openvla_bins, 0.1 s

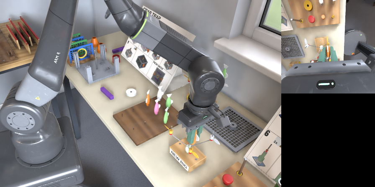R 159 132 771, -1 77 63, -83 35 -43, 13. Base. Camera 1548, 1 -77 -64

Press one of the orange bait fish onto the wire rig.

128 129 129 128 128 128 1 128 128 128
